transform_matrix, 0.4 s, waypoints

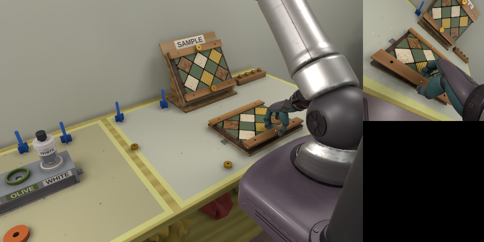R 369 -248 45, 0 0 -100, 100 -1 0, 28, tips 15 24 124, 24 67 125, 6 67 125, -10 43 56, -22 42 51. Base. Camera -134 464 610, 72 -45 -53, -55 -83 -4
matrix: 0.011 1.000 0.001 0.369 1.000 -0.011 -0.001 -0.248 -0.001 0.001 -1.000 0.045; gripper: 0.028; thumb: 0.015 0.024 0.124; index: 0.024 0.067 0.125; middle: 0.006 0.067 0.125; ring: -0.010 0.043 0.056; little: -0.022 0.042 0.051
base: 0.000 0.000 0.000

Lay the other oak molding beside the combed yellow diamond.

matrix: 0.012 1.000 0.001 0.369 1.000 -0.012 -0.001 -0.248 -0.001 0.001 -1.000 0.042; gripper: 0.013; thumb: 0.016 0.031 0.123; index: 0.024 0.063 0.124; middle: 0.006 0.064 0.124
